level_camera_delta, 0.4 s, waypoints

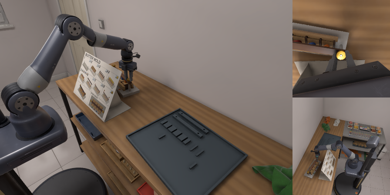R -118 530 987, 0 100 0, 84 0 -53, 28. Base. Camera 649, 0 57 82, 100 0 0

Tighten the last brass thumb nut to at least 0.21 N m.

R500500501500444500511 B500500500
